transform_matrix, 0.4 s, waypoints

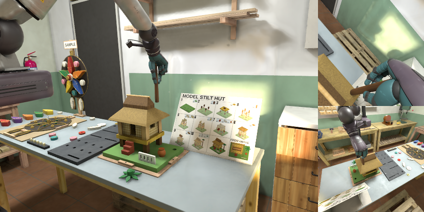R 624 -144 328, -6 -5 -100, 97 24 -7, 10, tips 15 32 124, 24 57 125, 6 56 125, -10 43 57, -22 42 52. Base. Camera -244 -718 455, 82 53 -23, 54 -84 -4
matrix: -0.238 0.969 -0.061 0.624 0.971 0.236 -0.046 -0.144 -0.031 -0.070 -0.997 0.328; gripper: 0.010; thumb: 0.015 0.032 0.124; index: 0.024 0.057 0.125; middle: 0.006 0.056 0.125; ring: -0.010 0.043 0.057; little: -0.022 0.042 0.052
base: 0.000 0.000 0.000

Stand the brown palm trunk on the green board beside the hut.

matrix: -0.238 0.969 -0.063 0.598 0.971 0.235 -0.045 -0.226 -0.029 -0.072 -0.997 0.282; gripper: 0.000; thumb: 0.015 0.040 0.122; index: 0.023 0.054 0.124; middle: 0.006 0.051 0.123; little: -0.022 0.042 0.051
